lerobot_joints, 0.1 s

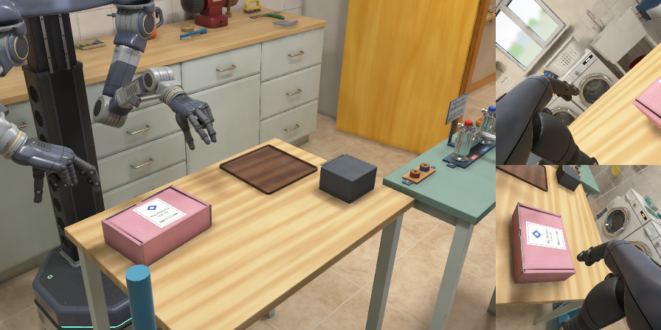R joints 53 75 -59 57 99 -84 -60, 590 -326 195, 7 12 -99, 51 85 13, 96, tips 15 -12 123, 24 104 125, 6 107 126, -9 41 66, -21 39 59. L joints -70 33 59 107 -24 -52 -15, 574 53 173, 54 3 -84, -83 17 -53, 96, tips 16 12 123, 24 -106 124, 6 -106 125, -10 -40 66, -22 -39 60. Torso joints 560. Base. Camera 1469 -686 741, -61 63 -48, 71 70 1
{"right_j1.pos": 52.5, "right_j2.pos": 75.5, "right_j3.pos": -59.3, "right_j4.pos": 56.6, "right_j5.pos": 99.1, "right_j6.pos": -83.7, "right_j7.pos": -59.7, "right_grip.pos": 100, "right_thumb_x.pos": 15.2, "right_thumb_y.pos": -12.2, "right_thumb_z.pos": 123.0, "right_index_x.pos": 23.6, "right_index_y.pos": 104.2, "right_index_z.pos": 124.8, "right_middle_x.pos": 6.3, "right_middle_y.pos": 106.9, "right_middle_z.pos": 125.5, "right_ring_x.pos": -9.5, "right_ring_y.pos": 40.6, "right_ring_z.pos": 65.9, "right_little_x.pos": -21.4, "right_little_y.pos": 39.4, "right_little_z.pos": 59.4, "left_j1.pos": -69.6, "left_j2.pos": 33.0, "left_j3.pos": 58.9, "left_j4.pos": 106.5, "left_j5.pos": -23.8, "left_j6.pos": -51.7, "left_j7.pos": -15.2, "left_grip.pos": 100, "left_thumb_x.pos": 15.5, "left_thumb_y.pos": 12.4, "left_thumb_z.pos": 123.0, "left_index_x.pos": 23.9, "left_index_y.pos": -105.9, "left_index_z.pos": 124.3, "left_middle_x.pos": 6.5, "left_middle_y.pos": -106.1, "left_middle_z.pos": 125.3, "left_ring_x.pos": -9.7, "left_ring_y.pos": -40.3, "left_ring_z.pos": 65.8, "left_little_x.pos": -21.7, "left_little_y.pos": -39.2, "left_little_z.pos": 59.6, "t1.pos": 559.9, "forward.pos": 0.0, "left.pos": 0.0, "turn_left.pos": 0.0}

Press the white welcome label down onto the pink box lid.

{"done": true}
